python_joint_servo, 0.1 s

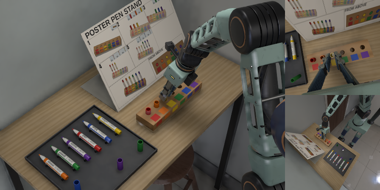R joints 27 25 -4 113 28 26 -54, 508 -224 78, 35 0 -94, 0 -100 0, 17. Torso joints 296. Camera -75 555 1067, 46 -52 -72, -75 -67 0
arm.servo_j([0.474, 0.442, -0.068, 1.979, 0.481, 0.455, -0.940])
arm.gripper.move(0.017)
torso.move(0.296)

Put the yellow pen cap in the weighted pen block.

arm.servo_j([0.481, 0.452, -0.060, 1.982, 0.489, 0.441, -0.951])
arm.gripper.move(0.000)
